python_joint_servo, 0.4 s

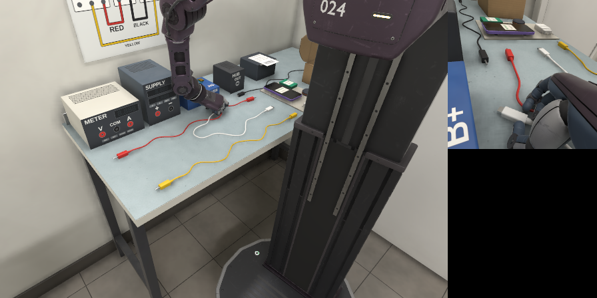R joints -11 61 -92 47 132 -42 -164, -158 -491 779, -39 -29 -87, -61 79 1, 6, tips 15 29 91, 15 58 90, 5 37 62, -8 34 55, -18 33 50. Torso joints 827. Base. Camera 528 128 1322, -60 -50 -62, -65 76 2
arm.servo_j([-0.197, 1.069, -1.613, 0.825, 2.307, -0.732, -2.871])
arm.gripper.move(0.006)
arm.move_thumb(0.015, 0.029, 0.091)
arm.move_index(0.015, 0.058, 0.090)
arm.move_middle(0.005, 0.037, 0.062)
arm.move_ring(-0.008, 0.034, 0.055)
arm.move_little(-0.018, 0.033, 0.050)
torso.move(0.827)
base.move(0.000, 0.000, 0.000)

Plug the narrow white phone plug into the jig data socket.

arm.servo_j([-0.195, 1.061, -1.611, 0.815, 2.308, -0.729, -2.871])
arm.gripper.move(0.007)
arm.move_thumb(0.015, 0.028, 0.089)
arm.move_index(0.014, 0.056, 0.090)
arm.move_little(-0.018, 0.033, 0.049)
